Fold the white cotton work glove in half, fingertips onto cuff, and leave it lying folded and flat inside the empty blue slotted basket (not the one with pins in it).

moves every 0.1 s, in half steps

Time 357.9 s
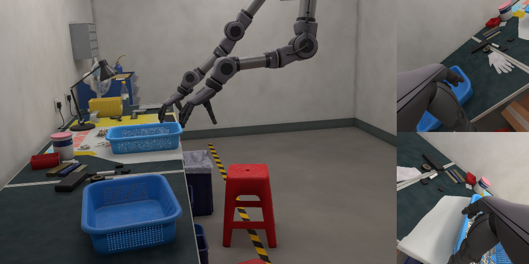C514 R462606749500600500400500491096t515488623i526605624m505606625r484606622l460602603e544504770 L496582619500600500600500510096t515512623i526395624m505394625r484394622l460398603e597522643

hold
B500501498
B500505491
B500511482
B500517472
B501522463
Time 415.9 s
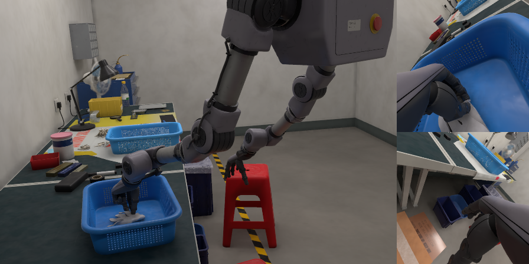C514 R532656662500600500439500579096t515488623i526605624m505606625r484606622l460602603e594554605 L435646575500600500559500420003t515464624i521446625m505446625r489460565l473463559e507566510

Lt501492498r500500497
Lt501493498i500503499m500504498r500500497l500500498
Lt501494499i500502499m500503499l500500498
L501502497t501496499i500501499r500499497l500500498
L503490496t501497499m500502499r500499499l500499499
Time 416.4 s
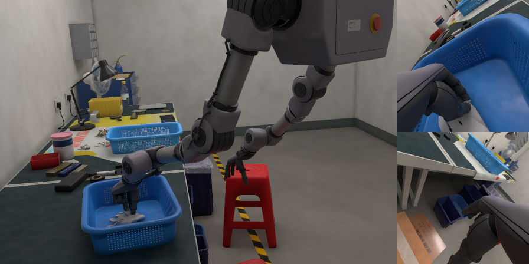C514 R532656662500600500439500579096t515488623i526605624m505606625r484606622l460602603e594554605 L435646576500600500559500420002t515464624i521447625m505447625r489459560l473463555e507566510

L504474494i500501500m500502499r500499500
L503458492t500498499r500500502l500499501
L501446488t500498500r500500503l500500502
L502440486m500501500
L505436482t500498500i500500499r500500502l500500502
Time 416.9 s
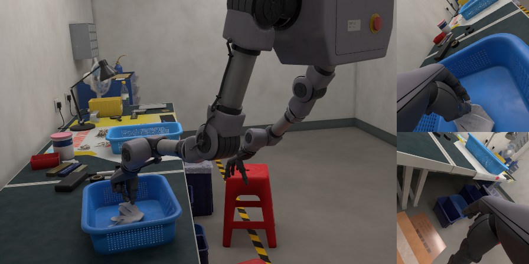C514 R532656662500600500439500579096t515488623i526605624m505606625r484606622l460602603e594554605 L436634573500600500559500420003t515464625i521447625m505447626r489459562l473462556e510569503

L507434477i500500499r500501502
L508432470i500501500
L509432463i500500501l500501501
L511432459500502500500r500500501
L513432452500506500500
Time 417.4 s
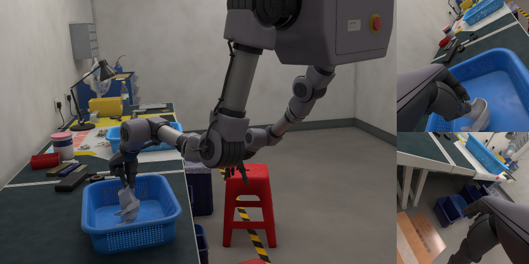C514 R532656662500600500439500579096t515488623i526605624m505606625r484606622l460602603e594554605 L439616564500600500559500419003t515464625i521447626m505447626r489460564l473463558e511570490

L514434445500510500500i500501500
L513438439500518500500
L514444436499524498500
L513450434499526498500l500500501
L513456434499524498500m500502500
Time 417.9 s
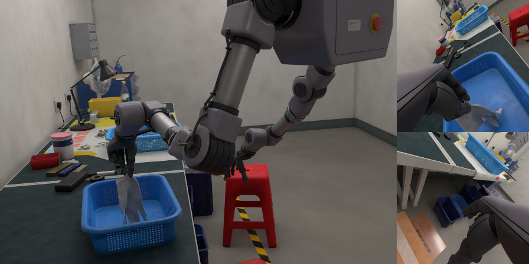C514 R532656662500600500439500579096t515488623i526605624m505606625r484606622l460602603e594554605 L442601548499600500544500410002t515464625i521447626m505447626r489460565l473463558e504564466

L513464434502522499500
L513468434502522499500m500502499
L514472431499520498500
L512476437499518498500
L509486463501512497500
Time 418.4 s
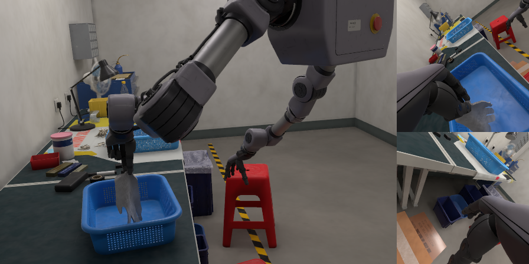C514 R532656662500600500439500579096t515488623i526605624m505606625r484606622l460602603e594554605 L446593531499600499527499404002t515464625i521447626m505448625r489460565l473463559e487535436

hold
hold
hold
hold
hold
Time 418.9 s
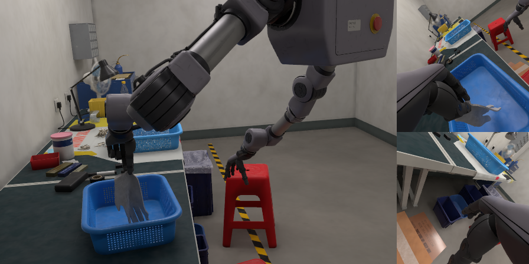C514 R532656662500600500439500579096t515488623i526605624m505606625r484606622l460602603e594554605 L446593531500600500526500403002t515464625i521447626m505448625r489460565l473463559e484529434

hold
L497500499
hold
hold
hold
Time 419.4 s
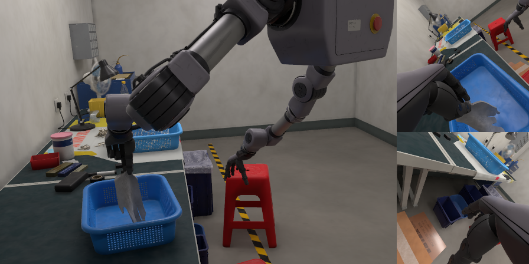C514 R532656662500600500439500579096t515488623i526605624m505606625r484606622l460602603e594554605 L446593531500600500526500403002t515464625i521447626m505448625r489460565l473463559e484529434

hold
hold
hold
hold
hold
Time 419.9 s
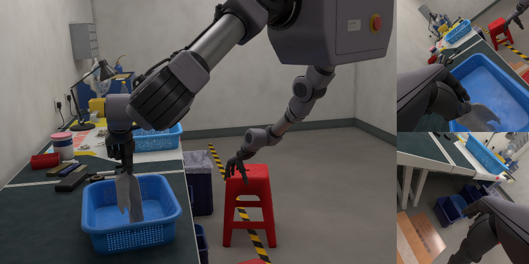C514 R532656662500600500439500579096t515488623i526605624m505606625r484606622l460602603e594554605 L446593531500600500526500403002t515464625i521447626m505448625r489460565l473463559e484528434

hold
hold
hold
L505506491500516500500
L507512483500532500500
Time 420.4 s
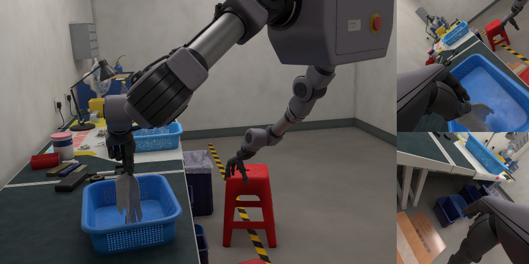C514 R532656662500600500439500579096t515488623i526605624m505606625r484606622l460602603e594554605 L447594530500600500519500402002t515464625i521447626m505448625r489460565l473463559e483527434

L508514480500540500500
L507514483500542500500
L506516488500542500500
L503518492500540500500
L502524499500530500500
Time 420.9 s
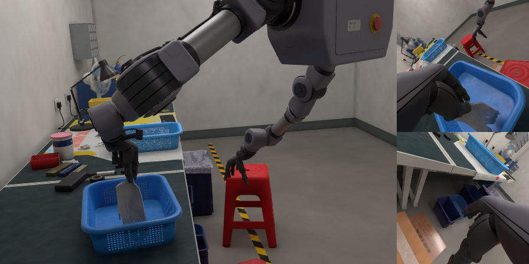C514 R532656662500600500439500579096t515488623i526605624m505606625r484606622l460602603e594554605 L448598526500600500484500401002t515464625i521447626m505448625r489460565l473463559e478522435

L499532507500522500500
L495540522
L492546535
L488548545500496500500
L486550553498494501500
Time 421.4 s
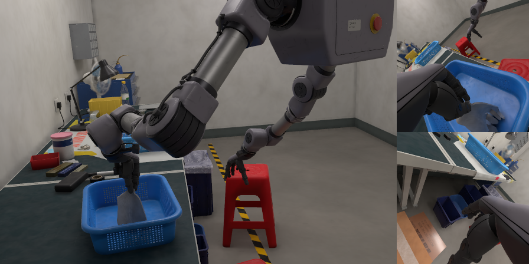C514 R532656662500600500439500579096t515488623i526605624m505606625r484606622l460602603e594554605 L446610534501600500479501402002t515464624i521447626m505448625r489460565l473463559e488546447

L483552561498490501500
L482556569500488500500
L483560570501484502500
L482562569499480503500
L483562566499474503500
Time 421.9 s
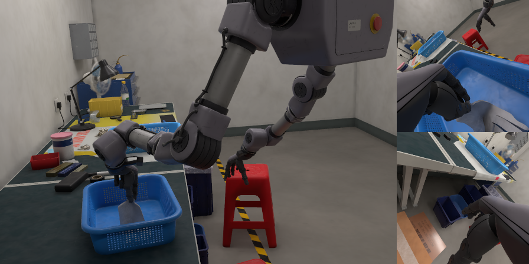C514 R532656662500600500439500579096t515488623i526605624m505606625r484606622l460602603e594554605 L441625551501600500492500400002t515464624i521447626m505448625r489460565l473463559e496563473

L481564567499470503500
L481562567501468502500
L480558565501466502500
L481550562499466503500
L482544560499468503500
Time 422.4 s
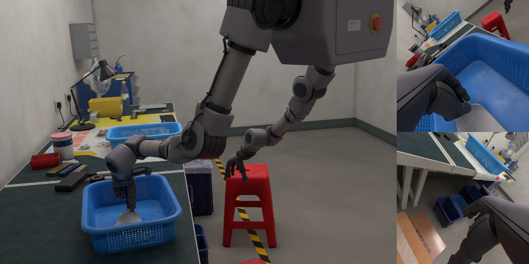C514 R532656662500600500439500579096t515488623i526605624m505606625r484606622l460602603e594554605 L437640569501600500520500402002t515464624i521447626m505448625r489460565l473463559e501566497

L483536552501472502500
L485528543501476502500
L490518525
L495506509499494503500
hold
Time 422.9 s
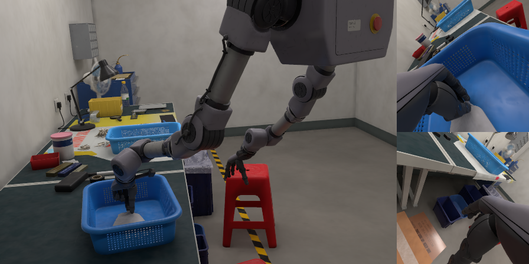C514 R532656662500600500439500579096t515488623i526605624m505606625r484606622l460602603e594554605 L435644576500600500532500405002t515464624i521447626m505448625r489460565l473463559e500564509

hold
hold
L497500504m500501500
L496500506t500502500i500496500m500496500
L496500511t500510500i501487500m500486500r500500501
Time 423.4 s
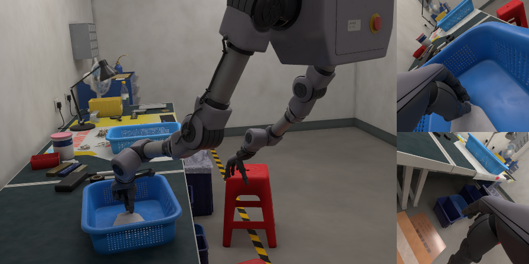C514 R532656662500600500439500579096t515488623i526605624m505606625r484606622l460602603e594554605 L434645577500600500533500406004t515465624i521446626m505446625r489460565l473463559e500564510

L496500511t500515500i502482500m500484500
L498500510i501486500m500483500r500500501
L497500508i501490500
L497500508
L498498510t500497500i500501500m500502500
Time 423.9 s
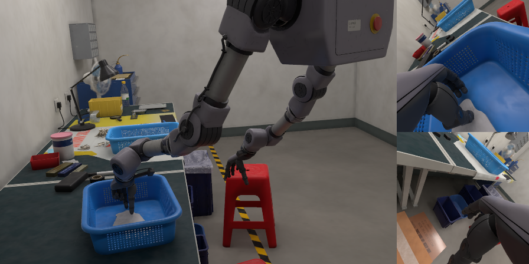C514 R532656662500600500439500579096t515488623i526605624m505606625r484606622l460602603e594554605 L434645579500600500533500406037t515479624i523428626m505427625r489460566l473463559e499562513

L497486512t500499500i500501500m500501500
L496472511
L494456501500494500500
L492448488500490500500
L490448469500486500500
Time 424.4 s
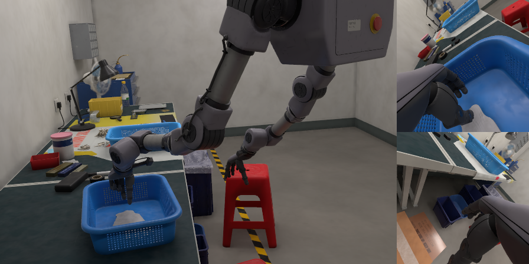C514 R532656662500600500439500579096t515488623i526605624m505606625r484606622l460602603e594554605 L432636580500600500536500407034t515478624i523429626m505428625r489460566l473463559e501564510

L487456451500484500500
L486466434500484500500
L488476428500486500500
L493488452
hold
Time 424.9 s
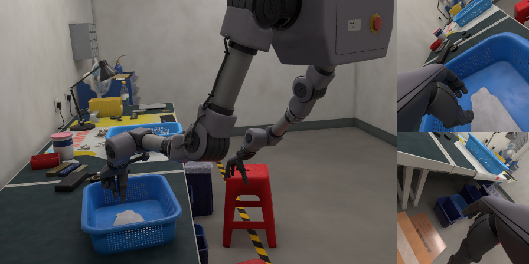C514 R532656662500600500439500579096t515488623i526605624m505606625r484606622l460602603e594554605 L430628565500600500547500412034t515478624i523429626m505428625r489460566l473463559e502567495

hold
hold
L499500498
hold
L497514512500498500500
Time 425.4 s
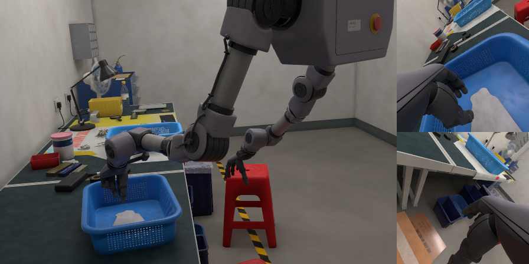C514 R532656662500600500439500579096t515488623i526605624m505606625r484606622l460602603e594554605 L429628566500600500547500412034t515478624i523429626m505428625r489460566l473463559e502567494

L494540538
L493560550
L494570543500498500500
L495564522
L500552509
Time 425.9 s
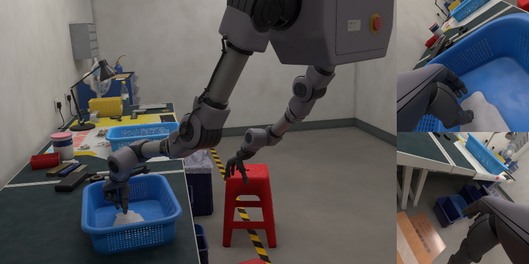C514 R532656662500600500439500579096t515488623i526605624m505606625r484606622l460602603e594554605 L428644574500600500548500412034t515478624i523429626m505428625r489460566l473463559e499563510

L500532504
L501514502
hold
L503506496
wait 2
Lt500496500i500505500m500503500
Lt500495500i499506500m500505500
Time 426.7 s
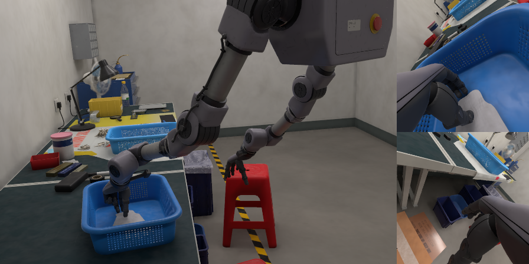C514 R532656662500600500439500579096t515488623i526605624m505606625r484606622l460602603e594554605 L428646575500600500548500413035t515478624i523429626m505429625r489460566l473463559e498562513

Li499506500m500505500
Lt500495500i499507500m500505500
Lt500495500i499507500m500505500
Lt500494500i499507500m500505500
Lt500494500i499506500m500505500
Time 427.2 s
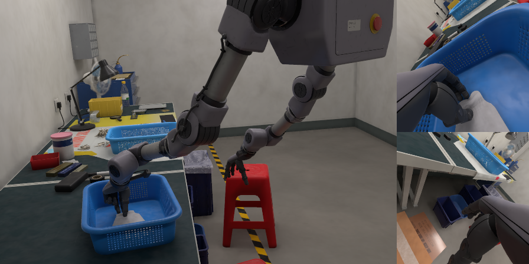C514 R532656662500600500439500579096t515488623i526605624m505606625r484606622l460602603e594554605 L428646575500600500548500413021t515475625i522440626m505437625r489460566l473463559e498562513

Lt500493500m500505500
Lt501493499i500502499m500505500
Lt501492499m500504500
Lt501492500
hold
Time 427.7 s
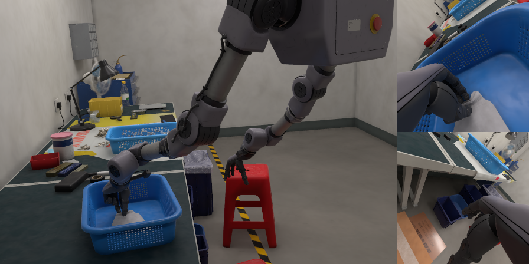C514 R532656662500600500439500579096t515488623i526605624m505606625r484606622l460602603e594554605 L428646575500600500548500413010t515468625i521444625m505443625r489460566l473463559e498562513

Lt500498499m500501499
Lt501491497i500505499m500506498r500500499
Lt502486495i499508498m500508497r500500497l500500497
Lt502486496i499508498
L503496496m500505498r500500497
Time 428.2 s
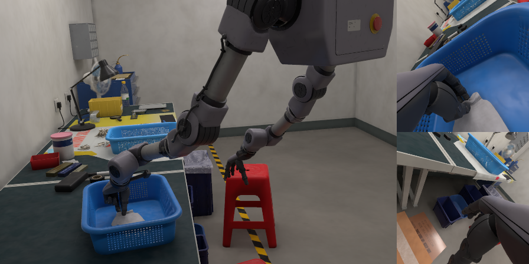C514 R532656662500600500439500579096t515488623i526605624m505606625r484606622l460602603e594554605 L428646575500600500548500413002t514463624i521446625m505447624r489460564l473463558e498562513

L505482493t502490497r500500497l500500498
L508466485t501492498i500504499m500504499l500500498
L513452476t501494498i500503499m500503499r500500497l500500498
L519448462t501496499m500502499r500499497l500499498
L530448448t501496499i500502499m500502499r500499498
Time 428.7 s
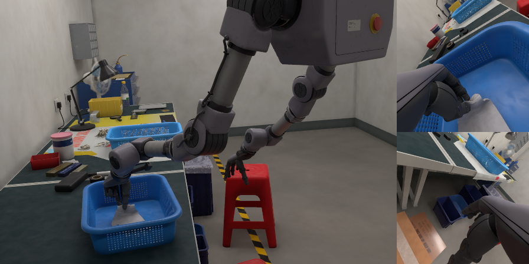C514 R532656662500600500439500579096t515488623i526605624m505606625r484606622l460602603e594554605 L430637570500600500549500413002t515463624i521447625m505447625r489460559l473462554e503566502

L536454432t501497500m500501500r500499500l500499500
L544466419t501498500i500501500r500500502l500500501
L546490416m500501500r500500503l500500502
L545514419r500501503l500500503
L542536425r500501503
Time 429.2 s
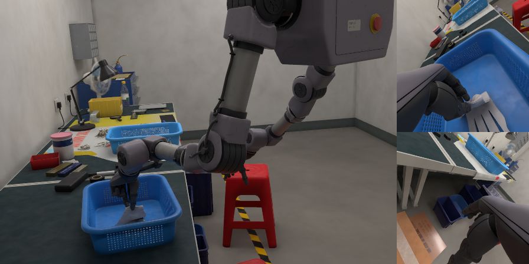C514 R532656662500600500439500579096t515488623i526605624m505606625r484606622l460602603e594554605 L440631553499600500549500413002t515464625i521446626m505447625r489459561l473462555e512569477

L533548440l500500502
L526552452t500499500r500500502
L519550465l500501501
L511536477
L506518490r500500501l500500501
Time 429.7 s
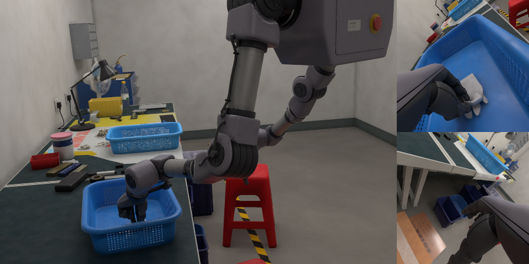C514 R532656662500600500439500579096t515488623i526605624m505606625r484606622l460602603e594554605 L447643539500600500548500413003t515464625i521446625m505447625r489460564l473462558e517569468

Ll500500501
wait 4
L501500502
hold
L501500502
hold
hold
Lt500500499i500499500m500499500r500500501
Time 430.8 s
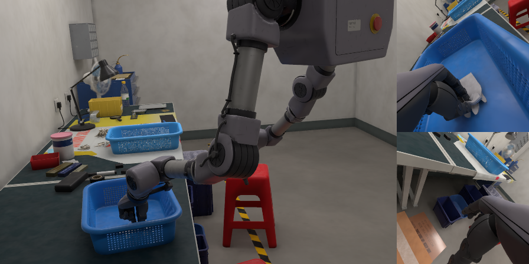C514 R532656662500600500439500579096t515488623i526605624m505606625r484606622l460602603e594554605 L448644539500600500548500413002t515464625i521446625m505447625r489460565l473462558e517569469

L500498500t500507500i501491501m500490501l500500501
Lt500514500i502483500m500483500r500500501
L500496500t500516500i502480500m500483500r500500501
L499488503m500486500
L498478505m500492500
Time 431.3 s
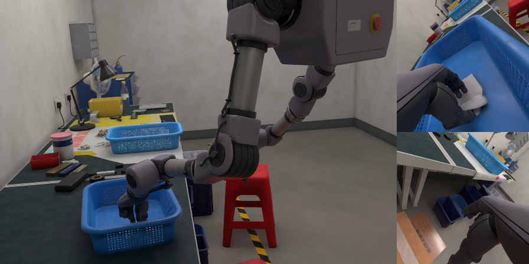C514 R532656662500600500439500579096t515488623i526605624m505606625r484606622l460602603e594554605 L448642539500600500548500413036t515479625i523427626m505429625r489460566l473462559e517569468

L493474512
L487476519
L478484533
L471494541
L469502546
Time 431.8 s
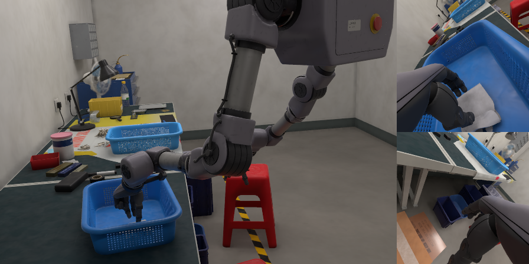C514 R532656662500600500439500579096t515488623i526605624m505606625r484606622l460602603e594554605 L444638546500600500548500413042t515481624i523425626m505425625r489460566l473462559e514569473

L471506545
L476516538
L484524527
L493518514
hold
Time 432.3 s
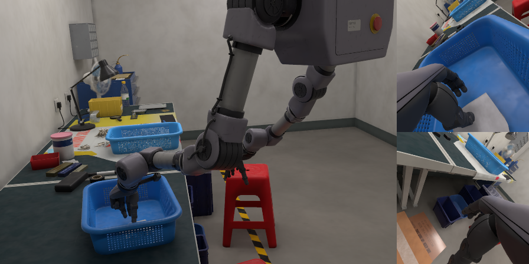C514 R532656662500600500439500579096t515488623i526605624m505606625r484606622l460602603e594554605 L438642554500600500548500413042t515481624i523425626m505425625r489460566l473462559e510569485

hold
hold
L496512502
L495522504
L495522504
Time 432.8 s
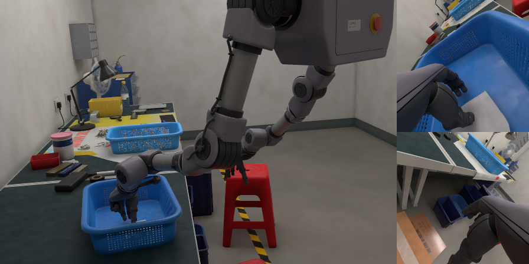C514 R532656662500600500439500579096t515488623i526605624m505606625r484606622l460602603e594554605 L438644554500600500548500413042t515481624i523425626m505425625r489460566l473462559e509569487

L499516503
L500512500
hold
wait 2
Lt500497500i500503500m500502500
Lt500494500i499506500m500505500
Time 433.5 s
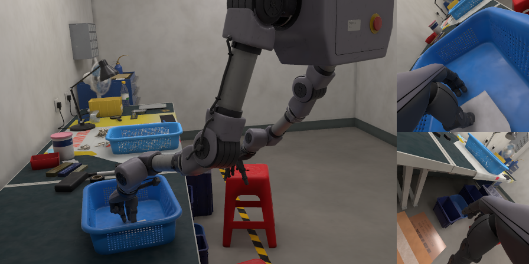C514 R532656662500600500439500579096t515488623i526605624m505606625r484606622l460602603e594554605 L437646555500600500548500413042t515482624i523425626m505425625r489460566l473462559e509569488

Lm500505500
L502506499i499506500m500505500
Lt500495500i499506500m500505500
Lt500495500i499506500m500505500
Li499506500m500505500
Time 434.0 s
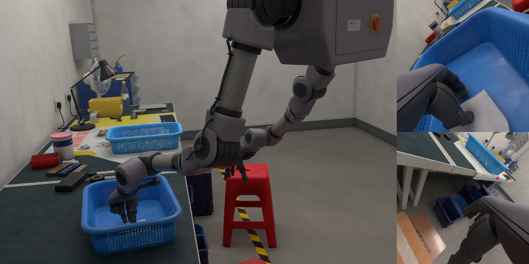C514 R532656662500600500439500579096t515488623i526605624m505606625r484606622l460602603e594554605 L437646555500600499548499413030t515479625i522435626m505433625r489460566l473462559e509569488

Lt500494500i499506500m500505500
Lt500494500i499507500m500505500
Lt500493500m500505500
Lt501493500m500505500
Lt501492500m500505500
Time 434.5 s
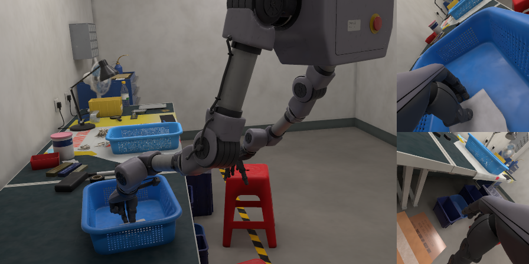C514 R532656662500600500439500579096t515488623i526605624m505606625r484606622l460602603e594554605 L437646555500600499548499413018t514475625i521443626m505441626r489460566l473462559e509569488

Lt501493499i500504499m500502499
L504508498t501486497i499508498m500505498r500500498l500500498
Lt502480494i499512496m500508496r500500497
Lt502481494i499510497l500500497
Li499508497m500506498r500500497
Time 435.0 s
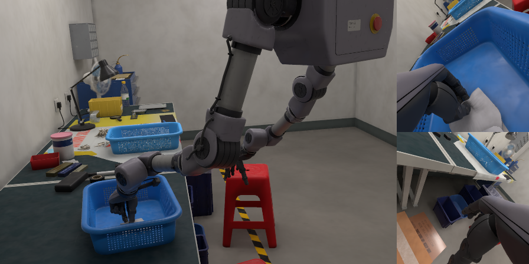C514 R532656662500600500439500579096t515488623i526605624m505606625r484606622l460602603e594554605 L437646555500600500548500412002t514465623i521449625m505447623r489460563l473462557e509569488

Lr500500497l500500498
L502502499t502487496l500500498
L504486498t502488497i499507498r500500497l500500498
L503464496t502490497m500503499l500500498
L500440500t502492498i499506498m500502499r500499497l500499498
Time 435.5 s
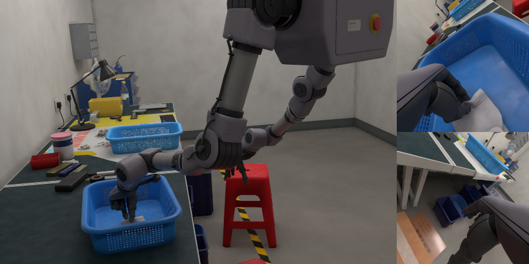C514 R532656662500600500439500579096t515488623i526605624m505606625r484606622l460602603e594554605 L438641554500600500549500413001t514465624i521449625m505448624r489460559l473462554e509569486

L495422507t501493499i500505499m500502500l500499498
L487414519t501495499m500501500
L482414533502502499500t501496499i500504499r500499500l500499500
L479420550505510502500m500501500r500500502l500500501
L479434563511520504500t501496499r500500503l500500502
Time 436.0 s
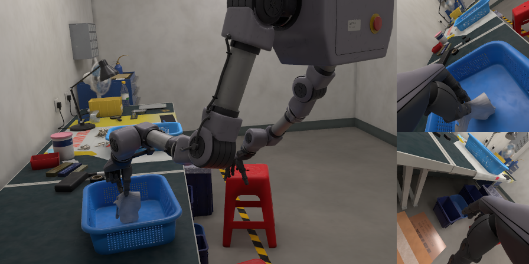C514 R532656662500600500439500579096t515488623i526605624m505606625r484606622l460602603e594554605 L434620562499600502544503410002t514467625i521451625m505448624r488459559l473461553e506568485

L482452573513524505500r500501504l500501503
L483466577513524505500t501496499i500502499l500501503
L487480575513522505500r500501503
L489488570512518506500l500500502
L494496543508510503500r500500502
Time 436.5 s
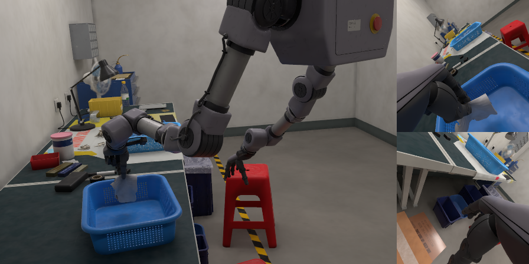C514 R532656662500600500439500579096t515488623i526605624m505606625r484606622l460602603e594554605 L430613581496599514526514405003t515467625i521451625m505449625r489460563l473462557e499565498

hold
L500500500m500500501r500500501l500500501
Lt500496500
hold
Lr500500501
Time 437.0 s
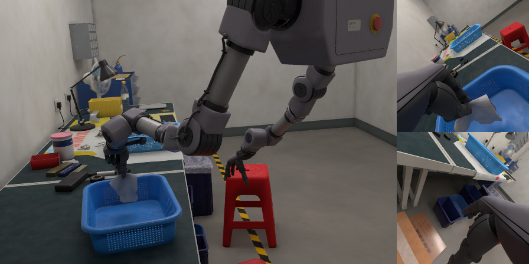C514 R532656662500600500439500579096t515488623i526605624m505606625r484606622l460602603e594554605 L430613582496599515526515405003t514468625i520452625m505449626r489460564l473462558e498565500

Lt501494499i500502500m500501500
hold
hold
Ll500500501
hold
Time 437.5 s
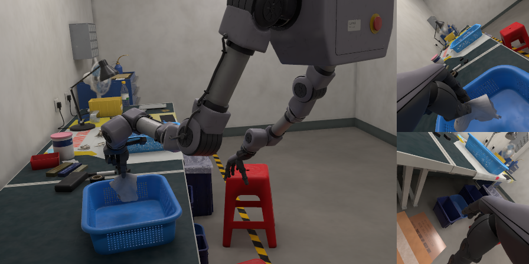C514 R532656662500600500439500579096t515488623i526605624m505606625r484606622l460602603e594554605 L430613582496599515526515405002t514466625i521450625m505449626r489460565l473462558e498565500

hold
L499524485510500502500
L501550469518500505500
L507566450515500504500
L514566445
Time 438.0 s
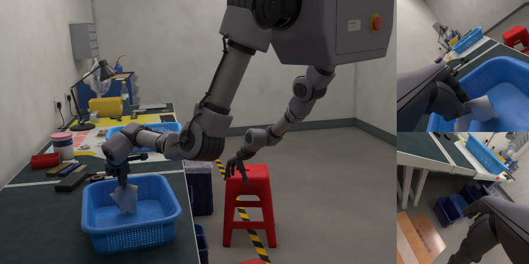C514 R532656662500600500439500579096t515488623i526605624m505606625r484606622l460602603e594554605 L431623576494597524525524406002t514466625i521450625m505448626r489460565l473462559e499566493

L516562441
L520560435
L523554432
L525550431
L526542434
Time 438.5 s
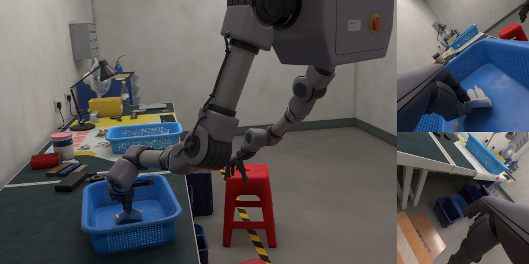C514 R532656662500600500439500579096t515488623i526605624m505606625r484606622l460602603e594554605 L437637559494597524525525406002t514466625i521450625m505448626r489460565l473462559e503567480

L524536440
L523530447
L521524457
L515514475
hold
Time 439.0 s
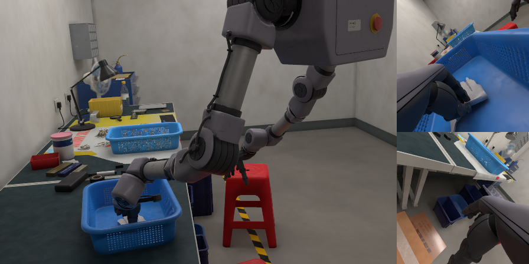C514 R532656662500600500439500579096t515488623i526605624m505606625r484606622l460602603e594554605 L442643548494597524525525406002t514466625i521450625m505449626r489460565l473462559e506566470

hold
L498500501
hold
Li500503499
L501498497t501499499i500498500m500497499
L502498495t501505499i501489501m500488500r500500501
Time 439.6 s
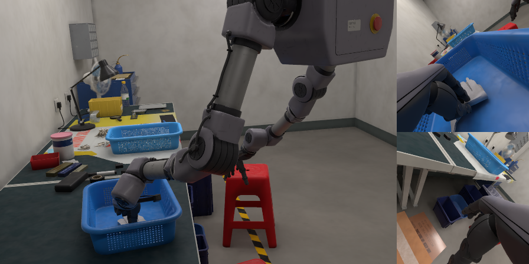C514 R532656662500600500439500579096t515488623i526605624m505606625r484606622l460602603e594554605 L442643548494597524525525406004t515466625i521449626m505447625r489460565l473462559e506566470

L503498492t501510499i502481500m500484499
L503498492m500485500
L501498493i501489499
L501498493
L501496493
